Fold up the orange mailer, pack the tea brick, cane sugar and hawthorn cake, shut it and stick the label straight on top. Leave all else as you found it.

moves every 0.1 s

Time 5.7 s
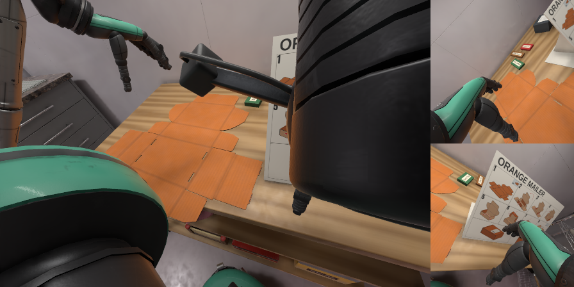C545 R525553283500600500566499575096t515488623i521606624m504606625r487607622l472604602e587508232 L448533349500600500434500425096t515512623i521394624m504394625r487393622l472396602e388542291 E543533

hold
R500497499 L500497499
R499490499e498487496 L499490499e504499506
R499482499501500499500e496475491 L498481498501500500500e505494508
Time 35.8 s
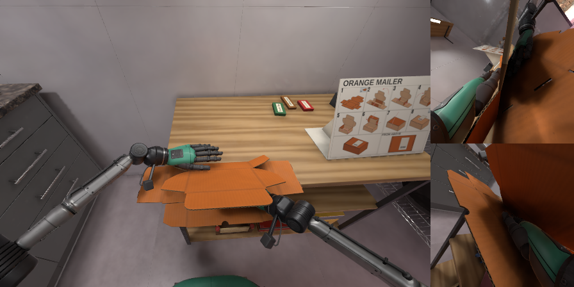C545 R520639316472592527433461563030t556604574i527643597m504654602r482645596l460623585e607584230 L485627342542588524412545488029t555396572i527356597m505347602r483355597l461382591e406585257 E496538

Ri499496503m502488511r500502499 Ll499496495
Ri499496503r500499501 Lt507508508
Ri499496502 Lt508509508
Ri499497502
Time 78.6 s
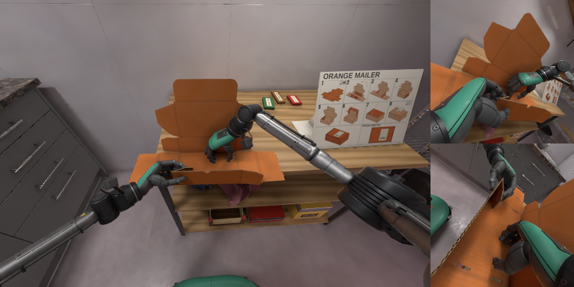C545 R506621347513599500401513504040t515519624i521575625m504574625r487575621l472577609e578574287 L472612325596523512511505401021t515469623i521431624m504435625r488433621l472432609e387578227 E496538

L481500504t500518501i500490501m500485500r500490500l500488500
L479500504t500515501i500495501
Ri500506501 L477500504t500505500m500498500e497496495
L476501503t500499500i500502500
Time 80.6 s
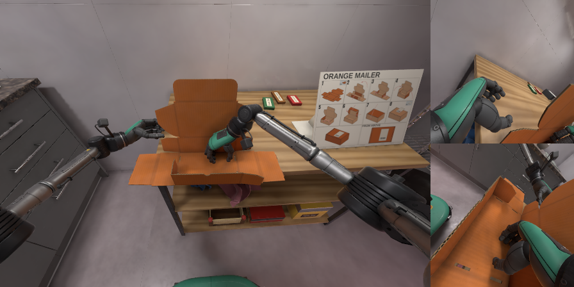C545 R506621347513599500401513504040t515519624i521574625m504574625r487575621l472577609e578574287 L447610376597523512511505401046t515484624i521423625m504423625r488423621l472420609e405575267 E496538

L507501502
hold
hold
hold
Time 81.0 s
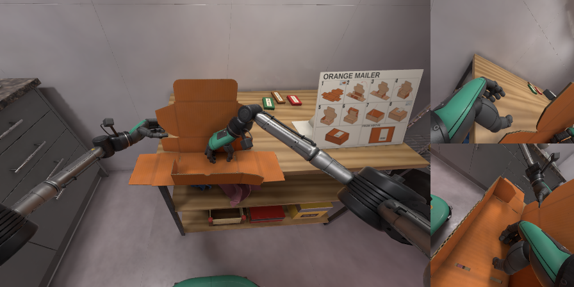C545 R506621347514599500401513504040t515519624i521574625m504574625r487575621l472577609e578574287 L449610376596524512511505401046t515484624i521423625m504423625r488423621l472420609e405575268 E496538

L500501499
L503501491
L506500481
L507500477
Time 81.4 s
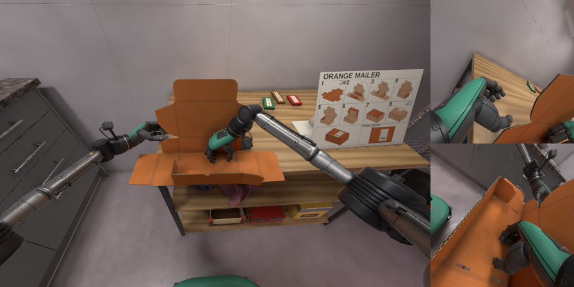C545 R506621347513599500401513504040t515519624i521574625m504574625r487575621l472577609e578574287 L450610372596524512512505401045t515483624i521423625m504423625r488423621l472420609e401576263 E496538

L509501476
L512501478500501499500
L515502480e494506483
L519503484e498507487
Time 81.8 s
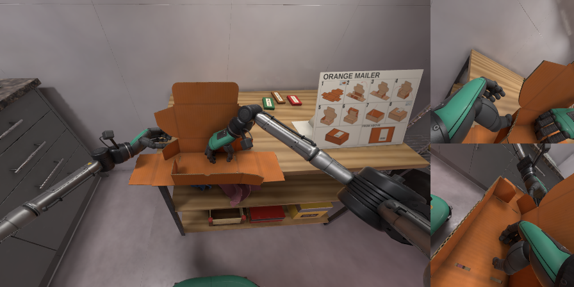C545 R506621347514599500401514504040t515519624i521574625m504574625r487575621l473577609e578574287 L456611362596524512511505401043t515481624i521423625m504423625r488423621l472420609e396578254 E496538

L522503488
L525502493t499503501
L525501498
L516500500t500503501
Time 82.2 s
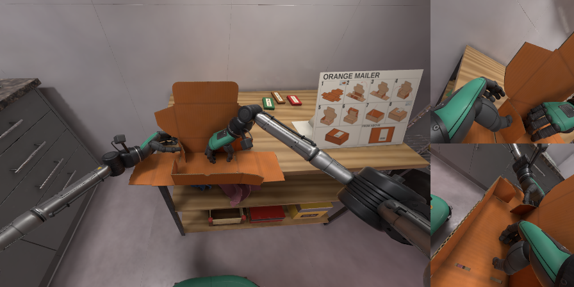C545 R506621347513599500401513504040t515519624i521574625m504574625r487575621l473577609e578574287 L465611359597523512511505401046t514484625i521423625m504423625r488423621l472420609e397580253 E496538

hold
hold
L500501501
hold
hold
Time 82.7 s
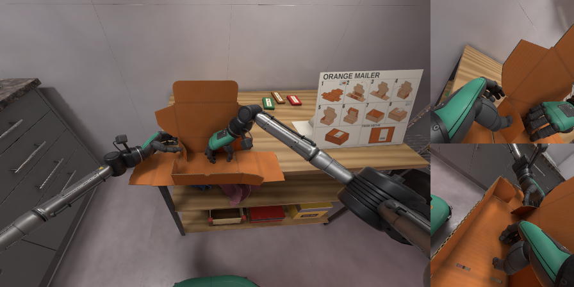C545 R506621347514599500401513504040t515519624i521574625m504574625r487575621l473577609e578574287 L466611359597523512511505401046t515484625i521423625m504423625r488423621l472420609e397580253 E496538

L504501499t500494499i500505500m500505500r500505500l500505500
L507501497t500488499i500511500m500510500r500511500l500510500
L510502497t500491499i500512500m500511500r500512500l500511500
L511502498t500503500i500512500m500511500r500512500l500511500
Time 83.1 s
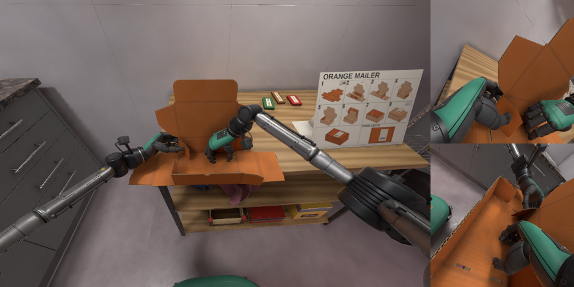C545 R506621347514599500401514504040t515519624i521574625m504574625r487575621l473577609e578574287 L468611358597523512511505401029t515475624i521432625m504431625r488432621l472429609e397580252 E496538

L511502500t500501500i500499500m500499500r500504500l500504500
L511502501t501494499i500500499m500498500
L509501503t502488498i500498499r500498500
Ri500506501 L507501503t501492499i500503499m500501500r500501500l500502500
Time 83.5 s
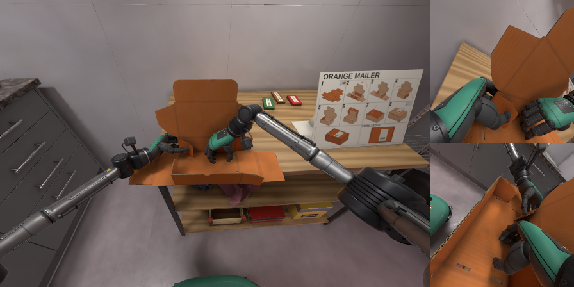C545 R506621347514599500401513504040t515519624i521574625m504574625r487575621l473577609e578574287 L472612358597523512511505401025t515473623i521433625m504432625r487436621l472433610e399581253 E496538

L505501503i500505500
L504501503t500498500i500507499m500502500r500502500
Lt500497500i500506499m500502500r500502500l500502500e499497503
Lt500495499i500506498m500503499r500502500l500502500
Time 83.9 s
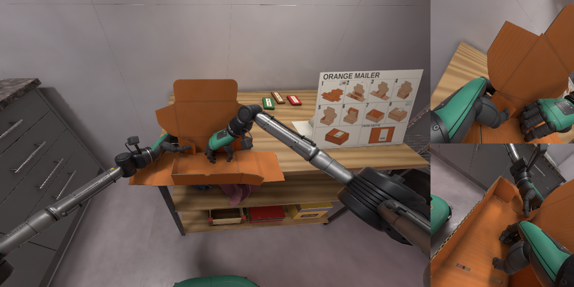C545 R506621347514599500401513504040t515519624i521574625m504574625r487575621l473577609e578574287 L474612359597523512511505401018t515469623i521438624m504434625r488438621l472436609e400581255 E496538

Ri501506501 Lt500493499m500503499r500502500l500502500
Lt500492498i500505499m500503499r500502500l500502500
Lt501492498i500505499m500503500
Lt501493498i499507499m500503500r500502500l501502500
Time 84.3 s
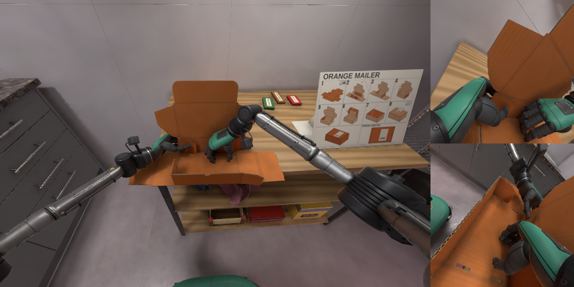C545 R506621347513599500401513504040t515519624i521574625m504574625r487575621l473577609e578574287 L474612359597523512511505401009t515463622i521441624m504438624r488440621l472438609e399581255 E496538

Lt501494498i499507498m500503499r500502500
Lt500495499i500505499m500502500l500501500
L501502500t500498499i500501499m500499500r500499500l499500500
Lt500501500i501499500m500497501r500498500l499498500
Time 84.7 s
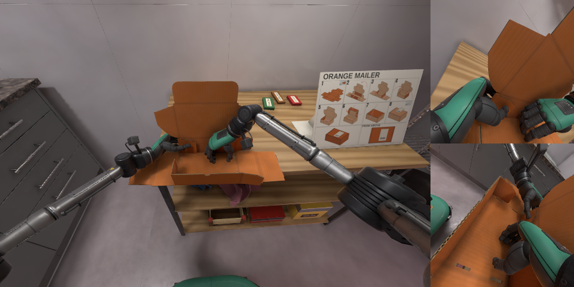C545 R506621347513599500401513504040t515519624i521574625m504574625r487575621l473577609e578574287 L474612359597523512511505401007t515463622i521441624m504440624r488442621l472439609e399581255 E496538

L500502499t500502500i500498500m500496500r500497500l500497500
L498502497t500503500i500498500m500497500r500497500l500496500
L494502496t500503500i500497500m500497500r500496500l500496500
L489501496t500507501i500494500m500494501r500492500l500493500
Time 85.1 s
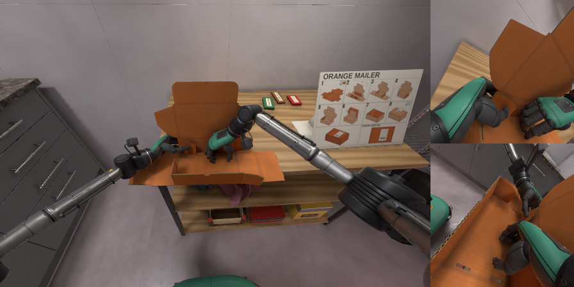C545 R506621347513599500401513504040t515519624i521574625m504574625r487575621l473577609e578574287 L473613358597523512511505401015t516466622i521437625m504436624r488438621l472435610e399581254 E496538

L485500496t499517502i500487500m500488501r500490500l500488500
L483500496t499526502i499479500m500484501r500486500l500484500
L480501496t500532500i499476500m500483501r500481500l499480499
L478501496t500522500i500481500m500481500r500477500l500481497
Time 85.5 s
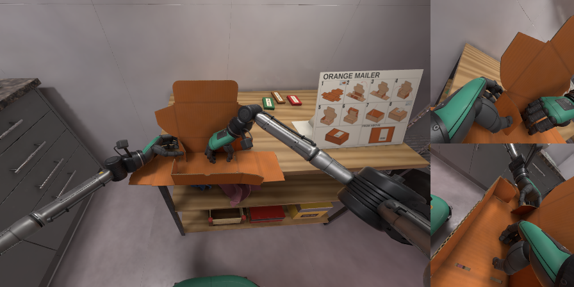C545 R506621347513599500401513504040t515519624i521574625m504574625r487575621l473577609e578574287 L466613356596523512511505401058t515490625i521416625m504420625r487423622l471418610e395580250 E496538

L476500497t500516500i500485500m500481500r500478500l501483495
L475500498t500512499i500487499m500480499r500483500l501485494
L475501499t500510499i500489499m500486500r500486500l500489495
R502507498 L476499496501500501500
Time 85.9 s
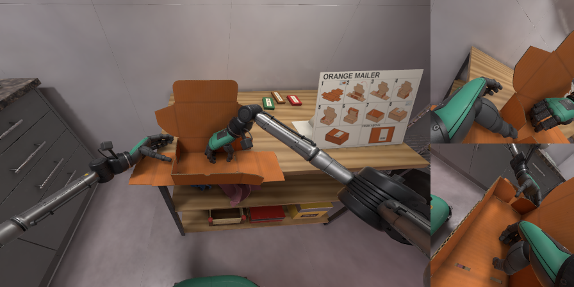C545 R506621347513599500401513504040t515519624i521574625m504574625r487575621l473577609e578574287 L455613354596523512511505401096t515510624i521397624m504396625r487398622l472397603e392578248 E496538

R502498498 L484496480504498506500m500497500l500498499
R502488498 L494493461507497512500
R500483499 L499494451509497515500
R501485498i500497500 L499496449510498515500e485489451
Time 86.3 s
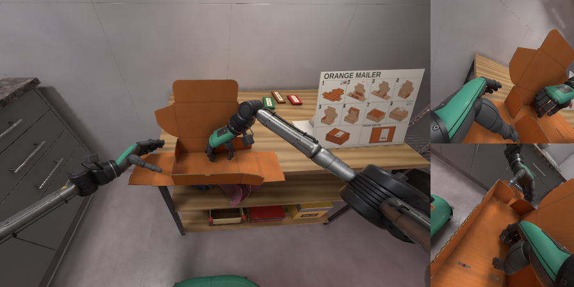C546 R506617346515599500401515504043t515519624i522580626m504574625r487575621l472577609e579572287 L450611340591537519514516402096t515512623i521394624m504394625r487393622l472396602e383572233 E496538

R503497494500501500500i499495499 L499502449510498515500
R505508491500503500500 L498507451510498515500
R504514492 L499512452510498514500
R502514496i500499500 L499515453510497514500
